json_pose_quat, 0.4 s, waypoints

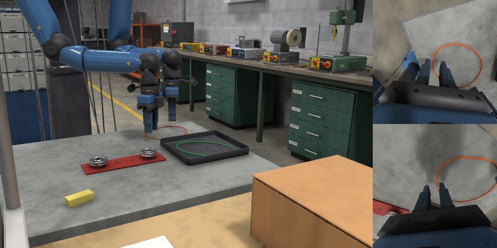R 385 132 42, 0 0 -100, -50 87 0, 25. L 301 271 42, 0 0 -100, 85 -53 0, 25. Base. Camera 1435 -430 391, -80 54 -27, 56 83 0
{"right": {"position": [0.385, 0.132, 0.042], "rotation": [0.002, -0.258, 0.966, -0.001], "gripper": 0.025}, "left": {"position": [0.301, 0.271, 0.042], "rotation": [0.000, 0.874, 0.486, 0.001], "gripper": 0.025}, "base": [0.000, 0.000, 0.000]}

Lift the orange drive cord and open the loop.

{"right": {"position": [0.383, 0.138, 0.010], "rotation": [0.000, -0.239, 0.971, -0.002]}, "left": {"position": [0.297, 0.275, 0.010], "rotation": [0.000, 0.890, 0.456, -0.001]}}
